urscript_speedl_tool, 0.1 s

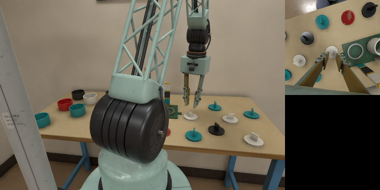R 243 414 852, -2 100 1, -82 -2 57, 34. Base. Camera 1289, -1 39 92, 100 3 0

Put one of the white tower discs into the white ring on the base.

speedl(in_tool([-0.007, 0.002, 0.012, 0.00, 0.00, 0.00]), a=5)
rq_move(206)
set_base([0.000, 0.000, 0.00])
